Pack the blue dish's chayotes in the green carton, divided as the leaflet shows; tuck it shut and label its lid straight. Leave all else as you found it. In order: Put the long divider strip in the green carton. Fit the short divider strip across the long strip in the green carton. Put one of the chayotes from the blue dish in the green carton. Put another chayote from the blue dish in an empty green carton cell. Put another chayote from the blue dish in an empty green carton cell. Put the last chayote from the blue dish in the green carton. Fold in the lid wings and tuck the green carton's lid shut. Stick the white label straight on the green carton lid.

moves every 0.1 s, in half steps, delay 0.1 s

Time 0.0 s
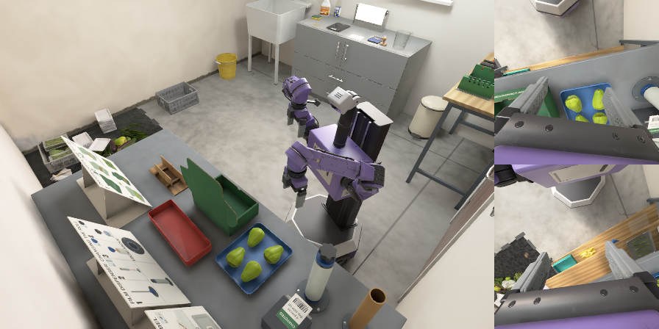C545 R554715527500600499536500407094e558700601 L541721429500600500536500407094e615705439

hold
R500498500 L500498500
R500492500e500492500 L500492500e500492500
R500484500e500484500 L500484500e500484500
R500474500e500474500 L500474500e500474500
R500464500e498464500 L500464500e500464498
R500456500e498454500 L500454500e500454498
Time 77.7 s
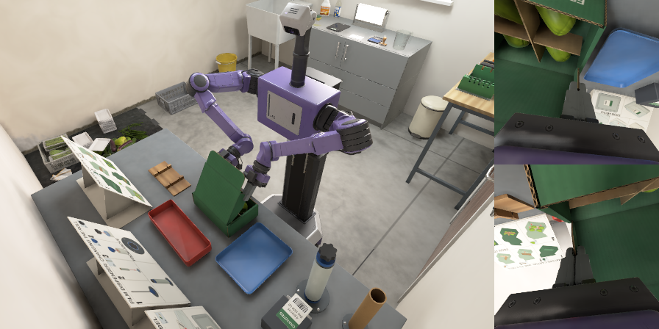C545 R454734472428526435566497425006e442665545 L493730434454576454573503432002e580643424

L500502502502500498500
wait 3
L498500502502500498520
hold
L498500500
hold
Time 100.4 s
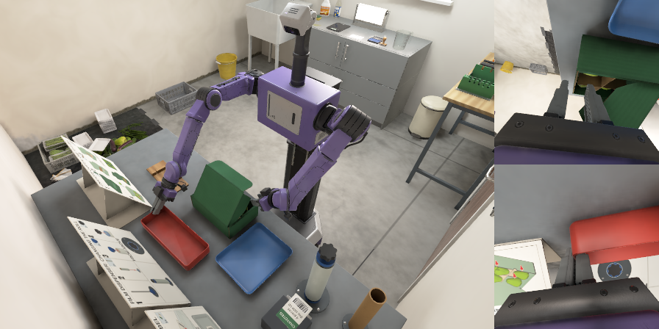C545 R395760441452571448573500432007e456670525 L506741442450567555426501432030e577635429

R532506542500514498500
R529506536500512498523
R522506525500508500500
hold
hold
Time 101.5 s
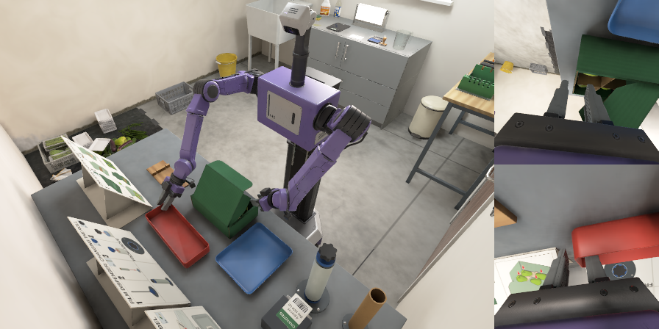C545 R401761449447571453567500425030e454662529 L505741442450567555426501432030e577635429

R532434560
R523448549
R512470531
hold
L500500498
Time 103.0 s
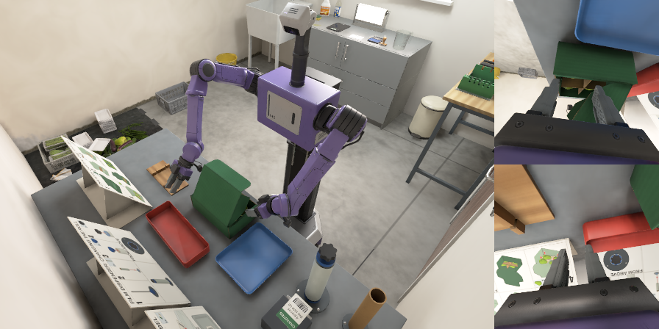C545 R410749465447571453567500425030e450646544 L501742429443570544432491427058e575636430

R555506598498500500500e474488576 L432466372449446529500
R550512590495498505500e471502570 L432456396453446526500
R547514580493498507500e469516567 L435450418459448524500
R550516574489496512500e460540576 L434434432462446519500e617646440
R560516571484496516500e453562583 L431412437460442517500e573634456
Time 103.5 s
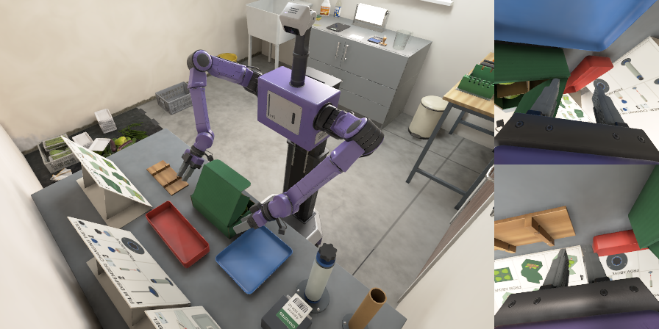C545 R420750483446569451567500426030e445644559 L487737406424564501463457418058e589645422

R575510561479494521500e457574568 L427386451462440515500
R585498545475494526500 L418372479469444510500
R596482522471492528500 L416372519481458496500
R601466499470492530500 L421382555496474482500
R604454478470492530500 L434400583507490465500e397398548
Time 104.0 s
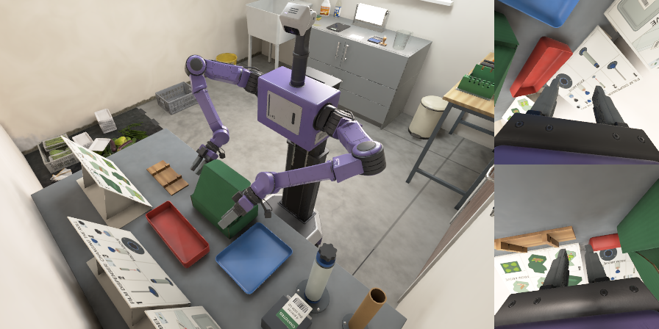C545 R436751494439552440570500429030e437659569 L471716400428556459496438422058e587654418

R602444464472494530500 L450418606517504449500e404408555
R599440455475494527500 L468440623526518436500e412432552
R594438449481496523500 L484462635533530429500
R578446447486496516500 L501484641537538427500
R560456450491498511500 L517504639537544427500
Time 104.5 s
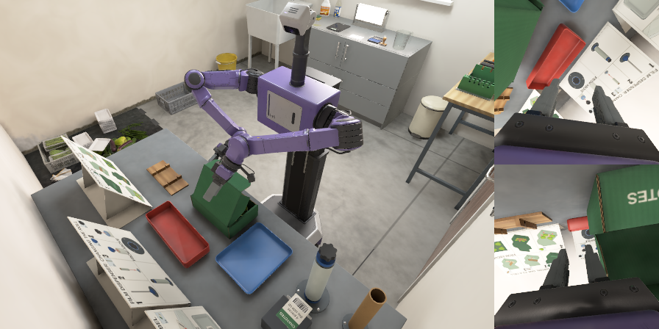C545 R454741488434531431573501431030e436670561 L463703418449580468475450417058e573642426

R537472461 L530522631533544431500e423508528
L540536622530542435500e431516525
R509494489 L551552610525536442500e440520520
L558564601517532449500e452518517
L553560578511524462500
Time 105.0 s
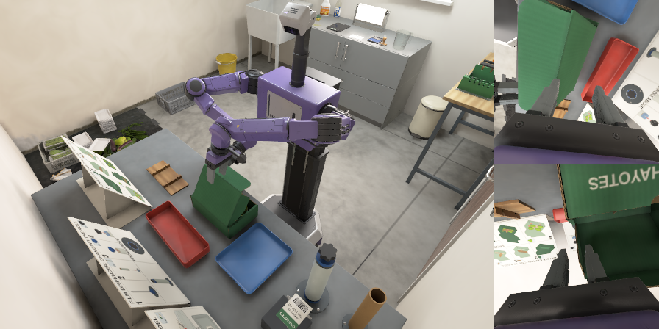C545 R462735481433525430573502432030e437675554 L468707443486599496438488422058e558642432

L537540548507514477500
hold
hold
hold
L500502500
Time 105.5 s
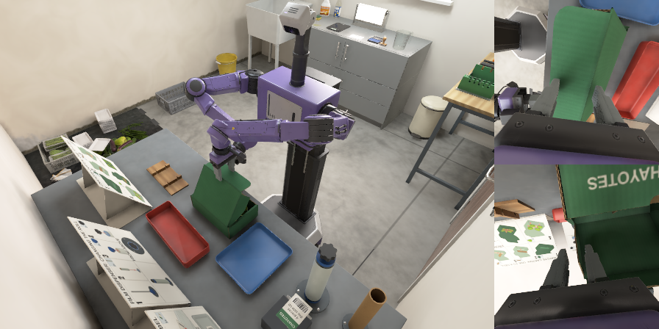C545 R462735480433525430573502432030e437675554 L475714453502600502430503429058e554644434

hold
hold
hold
L502500502
hold
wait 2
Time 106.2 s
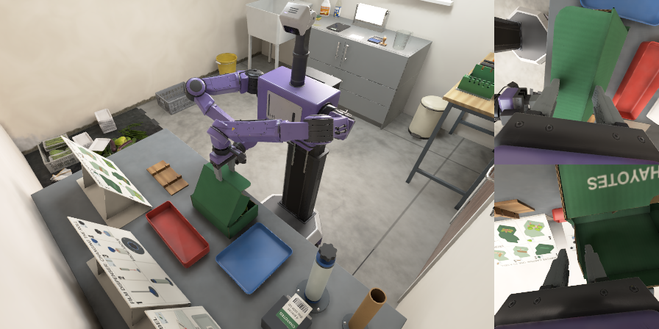C545 R462735480434525430573502432030e437675554 L475714453502600502430503429058e554644434

R498498498
R486494488504498497500
R474492475508496497500
R463496463
R458502457506496497500
R460508455
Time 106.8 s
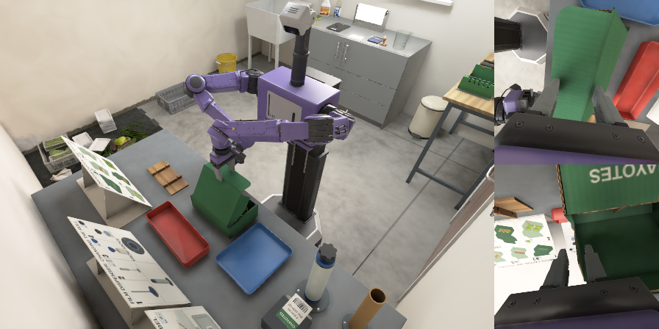C545 R459734478435528430574503433030e438670554 L475714453502600502430503429058e554644434

R462510461
R474510473
hold
R495502495
R500500498500500500470
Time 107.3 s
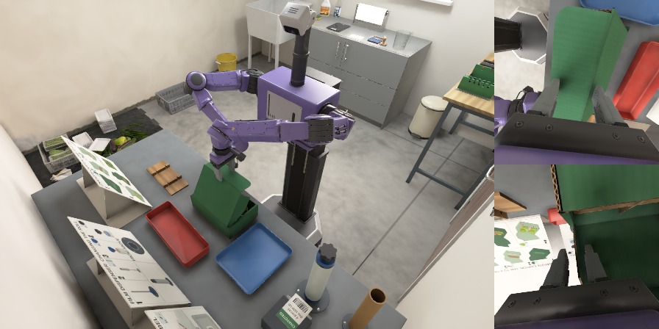C545 R452736471436529429575504434030e439667553 L475714453502600502430503429058e554644434

hold
hold
hold
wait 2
R502500498498504498500 L497516492505500495500
R504500497497508496500 L490534487511502490500
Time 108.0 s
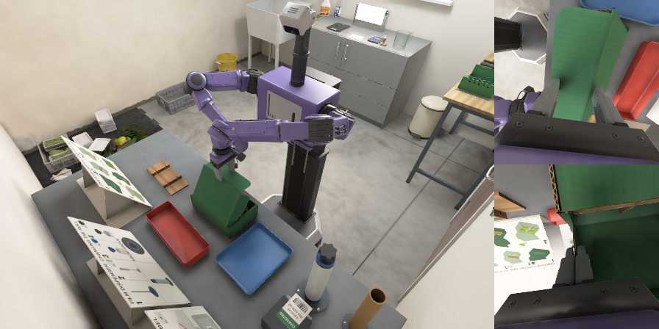C545 R452736470436529429575503434006e439667553 L475714453502600502430503429058e554644434

R503500496496510497500 L485550480511502488500
R503500496496510497500 L483554480
hold
R502500498 L497518494
hold
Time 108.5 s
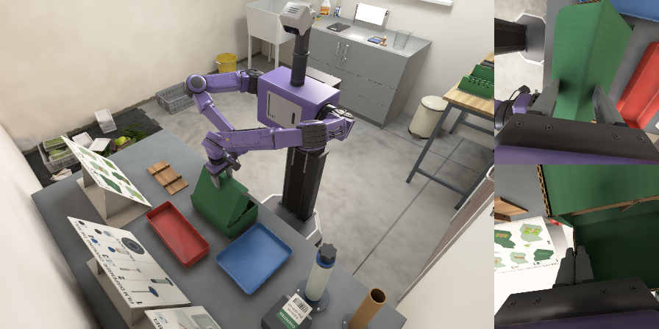C545 R452736470432529432571500429006e439670551 L473722450508599507429511430058e550649434

hold
hold
R500498498500500500526
hold
hold
hold
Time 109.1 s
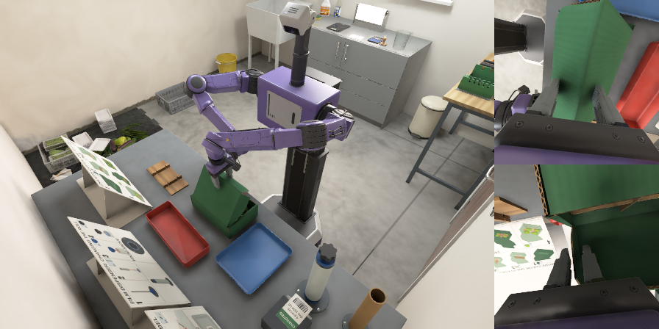C545 R453736470432529432571500429032e439670551 L473722450508599507429510430058e550649434

hold
hold
R512506511
R530512530
R543520547502500498500
R542522557503500496500
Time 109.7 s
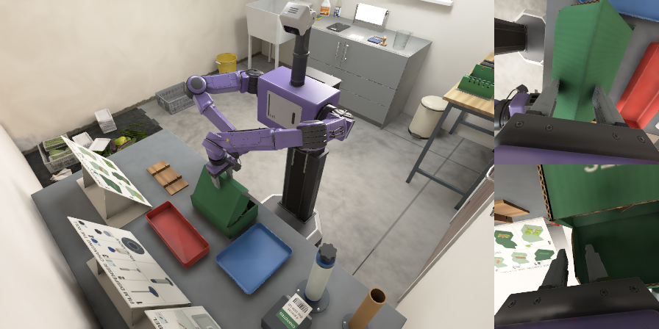C545 R455737472432529432571500429032e439671551 L473722450508599507429510430058e550649434

R516520560511504488500
R476514560521506479500
R438506553533504471500
R418498535542496464500
R408490508547482461500 L500502502498500502500
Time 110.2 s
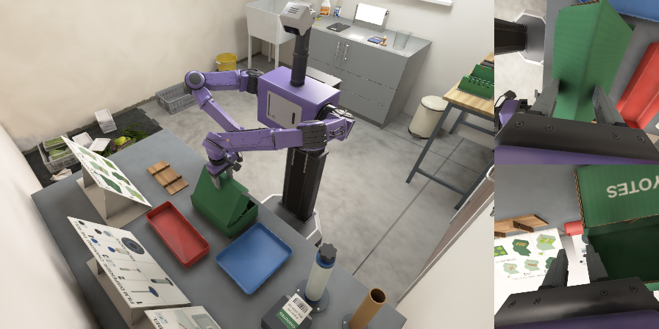C545 R451740484436548439569501428032e436665563 L473722450508599507429510430058e550649434

R404480478553466459500 L500504502497500504500
R410472458549458459500 L503506504
R427470449541458462500 L504508503495500505500
R443472449534462467500e552404465 L504508503495498505500
R449474448531464474468 L504508503495500507500
